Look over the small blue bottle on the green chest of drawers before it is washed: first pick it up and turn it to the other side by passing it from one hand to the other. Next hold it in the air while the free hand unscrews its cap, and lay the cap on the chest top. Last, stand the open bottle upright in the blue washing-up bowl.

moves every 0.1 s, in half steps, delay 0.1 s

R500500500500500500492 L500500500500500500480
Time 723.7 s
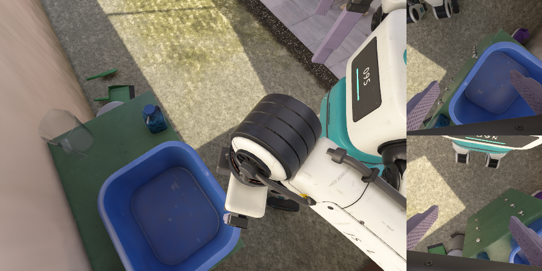C568 R562586343500600500476500403128e609541397 L515611269500600500476500403128e573559223

R480514502501514506500 L503506510503490505500
R453534505501536515500 L507516526507474512500
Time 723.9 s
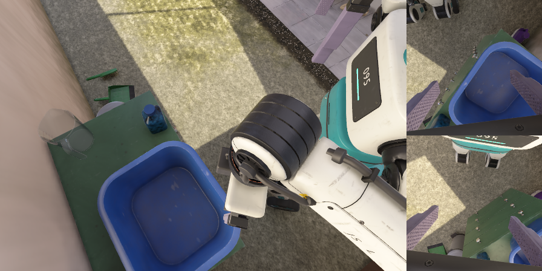C568 R560587343498600500472500404128e609541397 L516612269499600501479500402128e574559223

R425554509498558522500e485508510 L510524540511460517500
R406568511495572528500e476514518 L512528548519452517500
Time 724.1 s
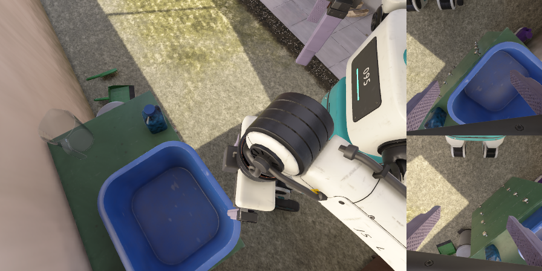C568 R555591343493600501459498409120e609541397 L516614272494600502489502401120e575559222

R395574512488580532500e473516522 L515530556526448513500
R394574510481580536500e481512515 L515532558533446510500
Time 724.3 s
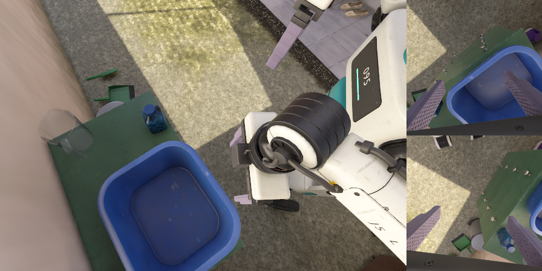C568 R544599345483599502435490425120e606542399 L518617278486599508508509401108e578559220

R396574509473578535500 L519530560538446507500
R396572509465576533500e482512510 L521530559541448500500
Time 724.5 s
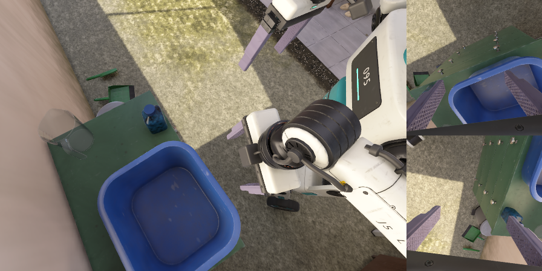C568 R532607345471596501418475448120e603544400 L519621284480597517527522406108e581560217

R393572508458574532500e476516511 L520530557544450492500
R393572508453572530500e470522512 L518530558546454484500
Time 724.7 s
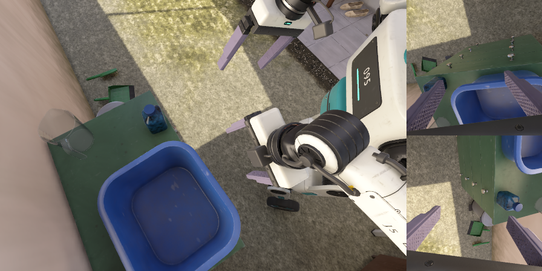C568 R521615346460592498411461478120e601545400 L522624291476593527544536418108e584562214

R396572506446568527500e466522505 L520528557545458478500
R395572505440564524500e458530507 L523526556544460472500
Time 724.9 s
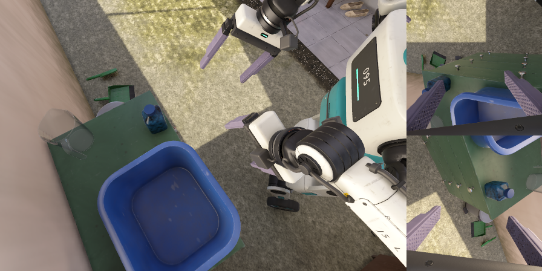C568 R510623347450586494414450510120e598547401 L523627297476589539560545434108e585565211

R400570504436558521500e446544518 L524524553541464466500
R404570504434554518500e443552517 L521524550537468464500
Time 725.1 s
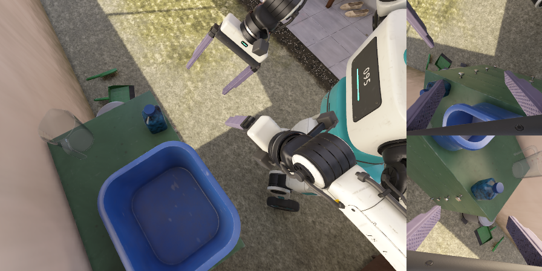C568 R496633347439578486427451547120e590553403 L527630305480583552577546455108e584568209

R408568502434548513500e445554507 L519522547534472461500
R410568499434542509500e438578525 L521520543532476458500
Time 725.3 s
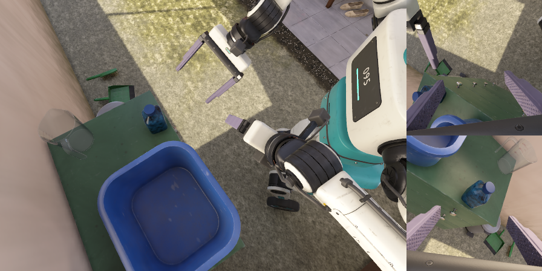C568 R488638347434573481437459566120e587556404 L528633309484580558585542467108e583569208

R414570497435536506500e430620559 L522520540529478457500
R414576497441530505500e433656569 L520520541523480455500e465532499
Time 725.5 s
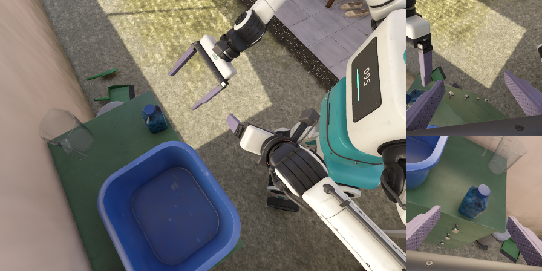C568 R479646347430566475448476582120e580564405 L530635313490574566593530479108e580572208

R419576498452524503500e446652543 L518516538520484457500e461540499
R439566497474514503500e464606508 L515514528514488463500e467540498
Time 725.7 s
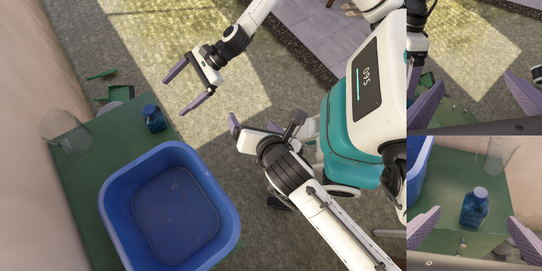C568 R470655346427560469457494590120e572580412 L533637318498570572598516488108e576575208

R462548493e478560489 L511508517511492474500e476532497
R484524495 L507504508506498485500
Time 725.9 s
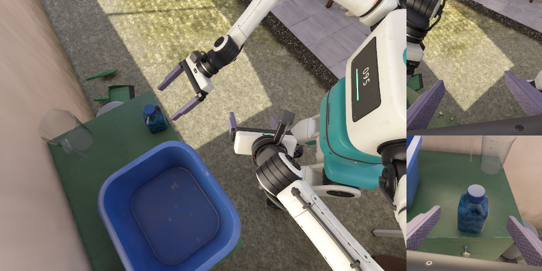C568 R465661345425558467460500592120e568592413 L534638321503566575600503493108e572579208

L504500503503500496500
L503500501
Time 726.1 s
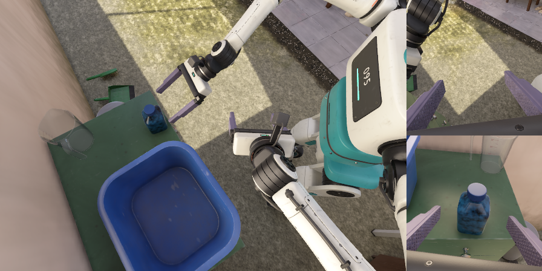C568 R464663344425558467460500592120e567595412 L534639321506564576600499493108e571581207

hold
R497508499
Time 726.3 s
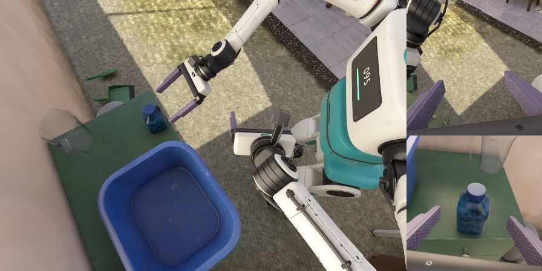C568 R464663345425557468460500592120e567595412 L535638321505564577600500494108e571582207

R488532495
R481554490500502500500
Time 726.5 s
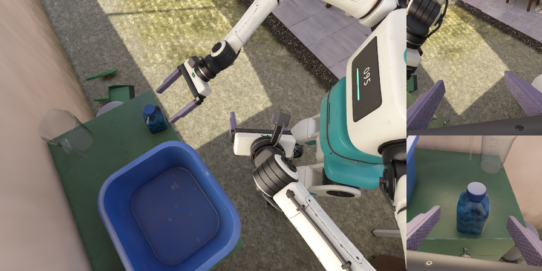C568 R463665344425557468460500592120e567596412 L535638321505564577600500493108e571582207

R474564487
R469562485e481548458
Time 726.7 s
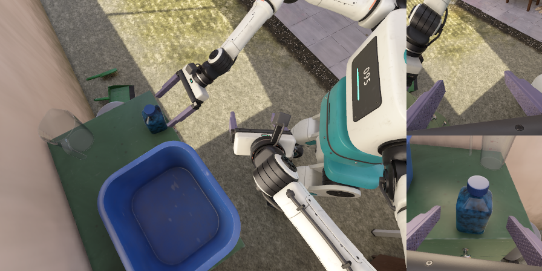C568 R461671343425558468461500592120e565601410 L535638321505564577600500493108e571582207

R466552484
R466538484e488540457
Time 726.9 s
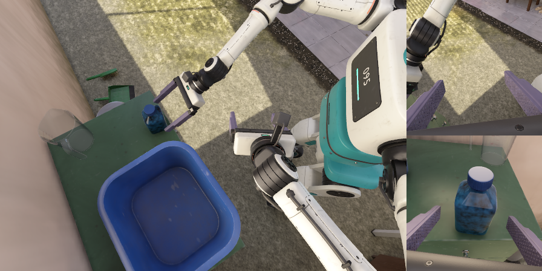C568 R457678341425558468461500592120e563606405 L535638321505564577600500493108e571582207

R468530488e491542462
R472524490e493534463
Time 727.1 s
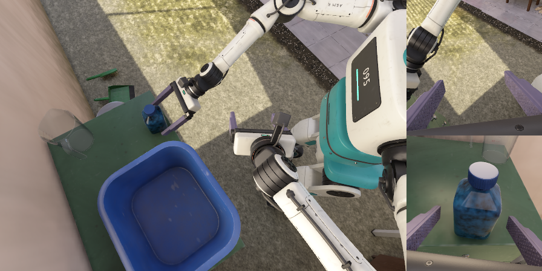C568 R453683339425558468461500592120e561613398 L535638321505564577600500493108e571582207

R483512493e496520477
R495502498
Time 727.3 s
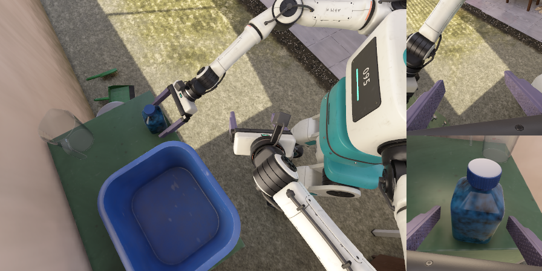C568 R451684339425558468461500592120e561614396 L534638321505564577600500493108e571582207

hold
R499500503500502500460
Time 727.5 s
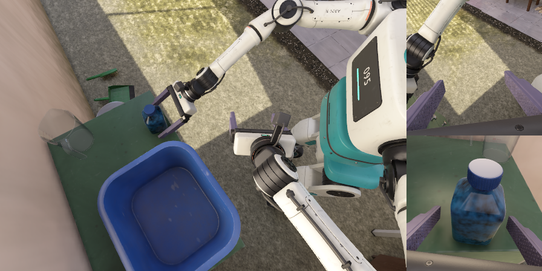C568 R451684339425557468461500592120e561615395 L535638321505564577600500493108e571582207

R500500500500500500460
R500500500500500500460
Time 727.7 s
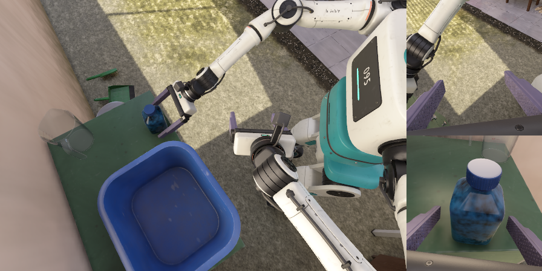C568 R451684339424558469462500592120e561615395 L535638321505564577600500493108e571582207

hold
R500500500500500500460
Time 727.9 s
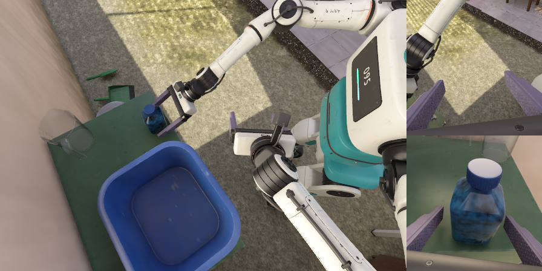C568 R451684339424557468462500592099e561615395 L535638321505564577600500493108e571582207

R500500500500500500460
R500500500500500500460
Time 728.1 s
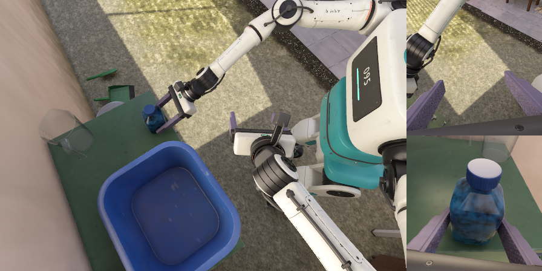C568 R451684339424557468462500592080e561615395 L535638321505564577600500493108e571582207

R500500500500500500460
R500500500500500500490
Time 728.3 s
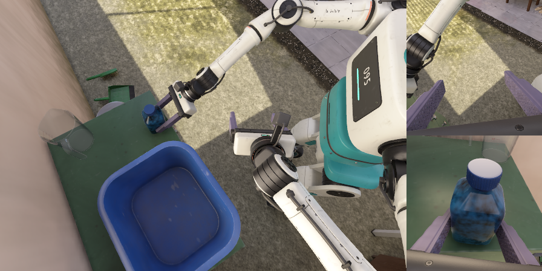C568 R451684339424557468462500592070e561615395 L535638321505564577600500493108e571582207

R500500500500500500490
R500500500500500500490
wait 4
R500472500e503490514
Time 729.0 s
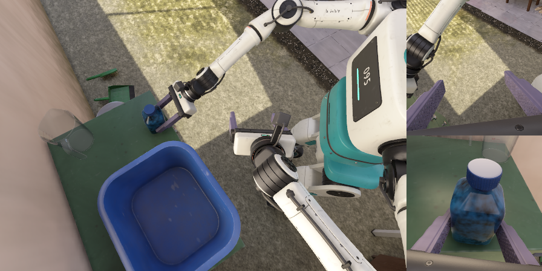C568 R451684339425557468462500592070e561615395 L535638321505564577600500493108e571582207

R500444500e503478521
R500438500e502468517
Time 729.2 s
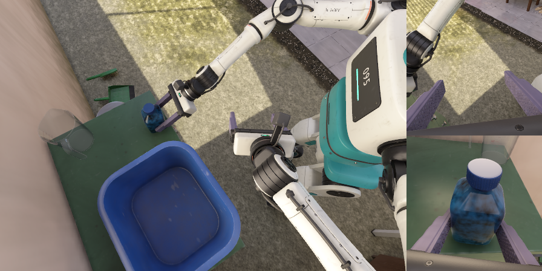C568 R451678339424557469462500592070e561613398 L534638321505564577600500493108e571582207

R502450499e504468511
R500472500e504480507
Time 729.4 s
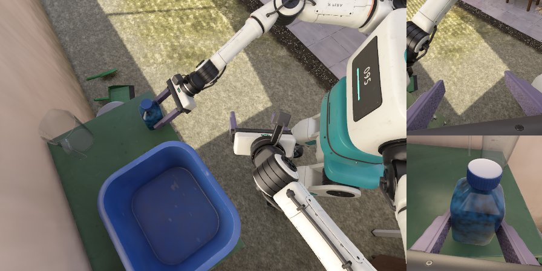C568 R451674339424557469462500592071e561611398 L535638321505564577600500493108e571581207

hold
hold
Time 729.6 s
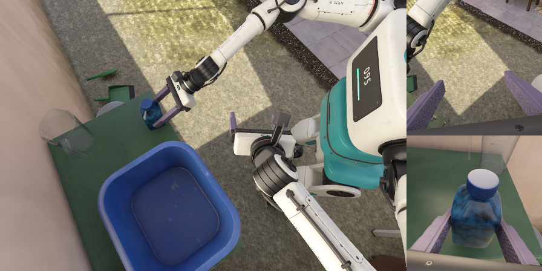C568 R451672339425557468462500592071e561609399 L535639321505564577600500493108e571582207

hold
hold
